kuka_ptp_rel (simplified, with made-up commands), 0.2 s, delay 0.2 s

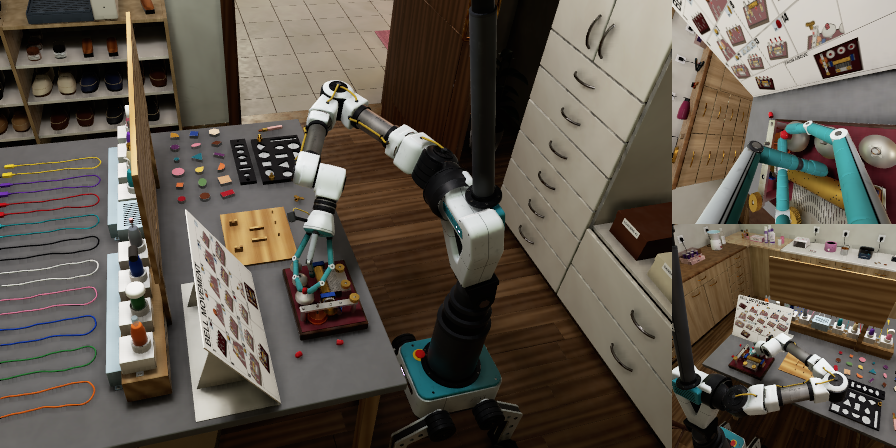R joints 119 63 -103 131 -94 36 13, 506 0 88, 38 67 -64, -34 -54 -77, 38, tips 0 54 155, 11 3 199, -11 3 199. Torso joints 176. Base. Camera 758 982 1228, -23 -71 -67, -96 26 6

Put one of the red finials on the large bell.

GRIP(52.1)
SET_index({index_x 5.4, index_y 3.7, index_z 0.5})
SET_middle({middle_x -5.2, middle_y 3.7, middle_z 0.5})
